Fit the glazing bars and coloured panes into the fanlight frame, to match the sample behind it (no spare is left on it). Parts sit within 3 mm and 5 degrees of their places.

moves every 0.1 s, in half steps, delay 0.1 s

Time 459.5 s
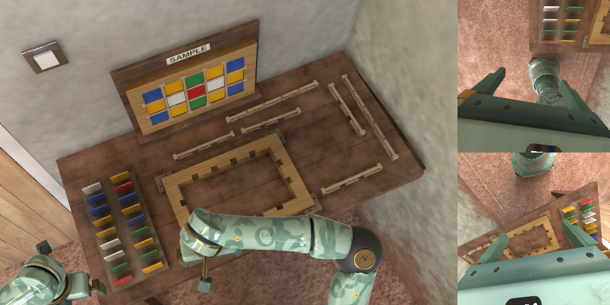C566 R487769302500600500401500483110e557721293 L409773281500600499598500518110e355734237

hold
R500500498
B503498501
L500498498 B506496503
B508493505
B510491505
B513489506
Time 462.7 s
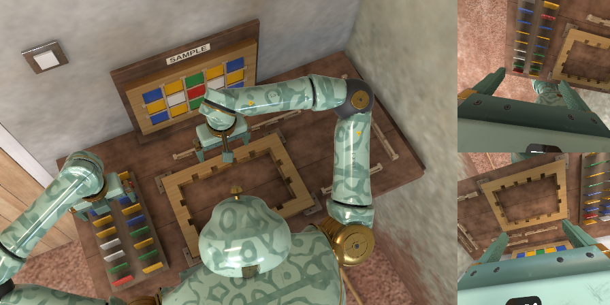C566 R494769371500600500407500463110e565721376 L423773333500600499593501538110e379734279

hold
hold
hold
hold
hold
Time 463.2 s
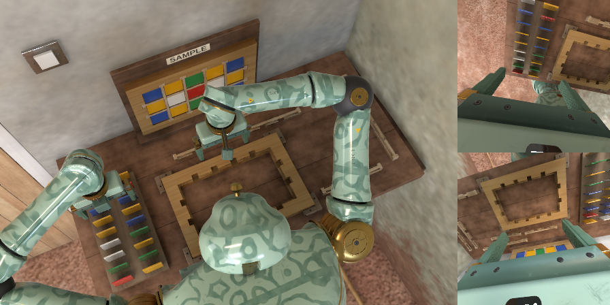C566 R494769371500600500407500463110e565721377 L423773334500600499592500538110e379734279

hold
hold
R502500500500502500460
R508510512500508500460
R516522530500516500460
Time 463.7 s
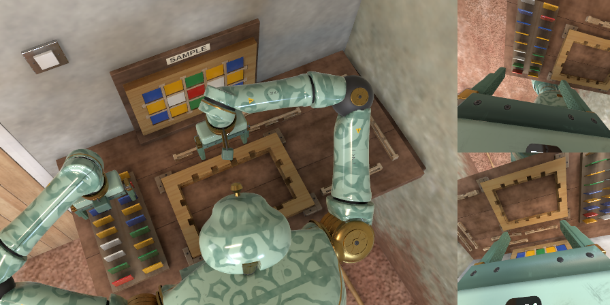C566 R494769372500600500406500465072e566722377 L423773334500600499592500538110e379734279

R530542555500530500464
R540560577500542500500
R547570591500550500500
R550574596502554500500
R550574596502554500500
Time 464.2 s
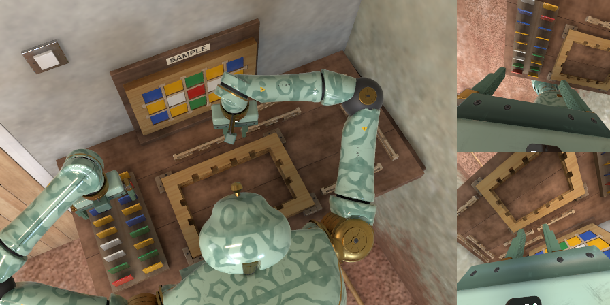C566 R505785392500600500400500502036e576732382 L423773334500600499592500538110e379734279

R550574596502554500500
R550574598500554500500
R549576600500556500500
R549576600502556500500
R550576598502554500500
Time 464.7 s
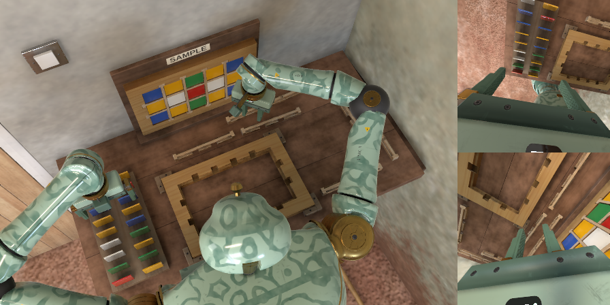C566 R518805417500600499413500549036e582745385 L423773334500600499592500538110e379734279

R550576598502554500500
R550576598502554500500
R548574597502554498500
R546574595502554500500
R537572579502544500500
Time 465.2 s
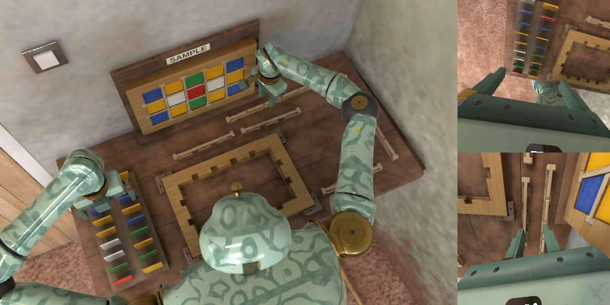C566 R531825442500600499446501584036e577758388 L423773334500600499592500538110e379734279

R529566561502532500500
R515548536502520500500
R505528515
R499512504
hold
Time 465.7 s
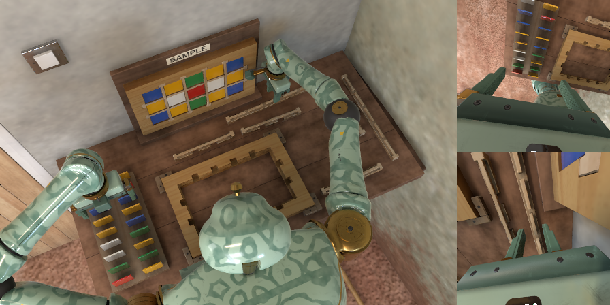C566 R535836450500600499460500592036e570766389 L423773334500600499592500538110e379734279

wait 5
R500498498
hold
hold
hold
R500512498
R502526498
